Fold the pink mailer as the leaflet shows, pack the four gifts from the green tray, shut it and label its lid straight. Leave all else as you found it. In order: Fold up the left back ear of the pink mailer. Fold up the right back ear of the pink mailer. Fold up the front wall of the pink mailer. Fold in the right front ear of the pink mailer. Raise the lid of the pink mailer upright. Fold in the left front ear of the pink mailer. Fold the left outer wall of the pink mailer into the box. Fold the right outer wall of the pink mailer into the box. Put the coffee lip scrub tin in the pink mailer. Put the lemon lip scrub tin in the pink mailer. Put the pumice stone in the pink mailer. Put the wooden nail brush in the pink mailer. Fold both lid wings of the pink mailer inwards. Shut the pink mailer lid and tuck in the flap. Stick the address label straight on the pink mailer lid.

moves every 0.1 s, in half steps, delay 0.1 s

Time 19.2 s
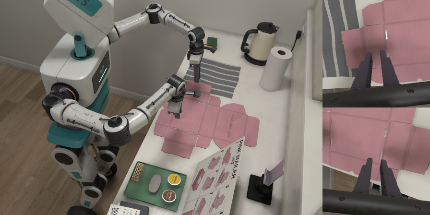C545 R536763500512594531474533409012e477705427 L563764559513599498473501404012e503704613

R580538560514502499500 L588538497501502498500e532520433
R578546557511502497500 L579550489501502498500e530530427
R571562548507500497500 L562566479e522536434
R560570539504500498500 L543572475e519540441
R536548522 L523548481e508526467
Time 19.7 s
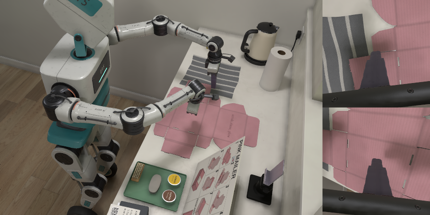C545 R556777515511591540473542413000e485717449 L583778557513599498471502404000e510712594

hold
hold
R500498500
R502506501
R502532501
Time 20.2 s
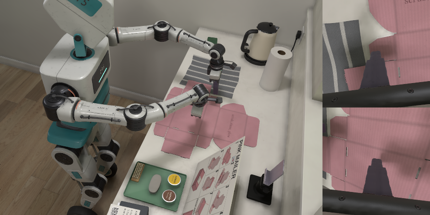C545 R559780517513591541473542413000e486718451 L585782555514599498471502404000e510713593

R501556503 L500500500
R501554503
R499538502
R500520500
R499512497
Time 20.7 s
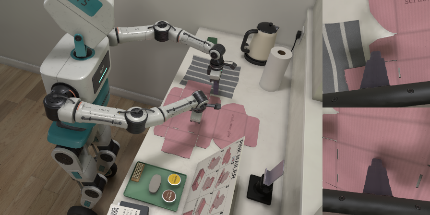C545 R559791517513590541474543414000e486724452 L585782555514599498471503404000e510713593

R497512486
R491512473e498498473 L503504499
R488512462e492496463 L501512498
R488512458e495500466 L500520500
R488514458e491500464 L501526503
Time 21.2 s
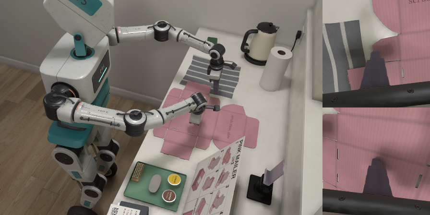C545 R558790513514590542474544414000e484724445 L585783556514599498471502404000e510714593

R489512460 L503524502
R493512470 L503514499
hold
hold
R498512492496502502500
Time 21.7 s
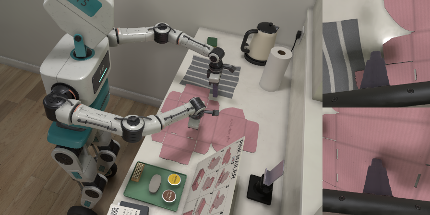C545 R556790508513590542474544414000e483723441 L585787556514599498471502404000e510716593

hold
hold
R499516495 L501516503
R499518497 L501528505
R498522499 L500530504
R500524500 L502524501
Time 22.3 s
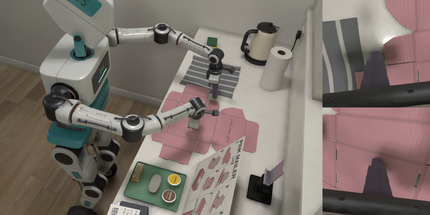C545 R556791508513590541473543414000e483723441 L585791557514599498471502404000e510718593

R500524500 L503514499
hold
hold
L498506487
L494502475
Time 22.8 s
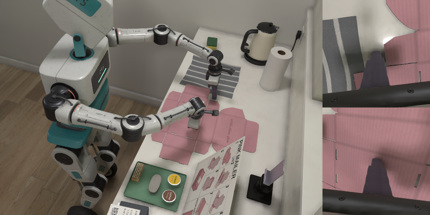C545 R556791508513590541473543414000e484723442 L585792556514599498471503404000e510718593

L493502477
R500524500499500502500 L499500490
L500494493
L501486491496502502500
L499484490493502503500
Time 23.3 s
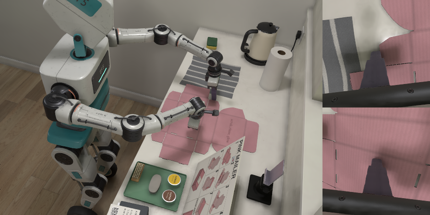C545 R556791508513590541473543414000e484723442 L584790554514599499471503404000e510718593

L499482490492502502500
L497474482482502506500
L495464474470504510500
L492464460465506511500
L487472448465506511500e498498503
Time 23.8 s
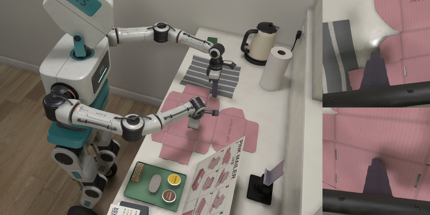C545 R556791508513590541473543414000e484723442 L583782551509598480469484406000e510717596

L480484432468506511500
L477502418473506509500
L481516423482502506500
L482528430491502504500
L484546441
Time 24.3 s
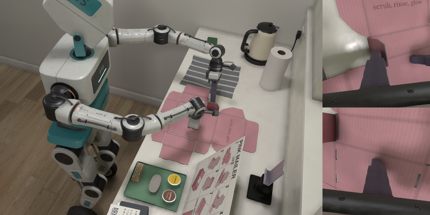C545 R556791508513590541473543414000e484723442 L577782531501592461467463413000e510720593

L489554456
L495536478
hold
L503504499
hold
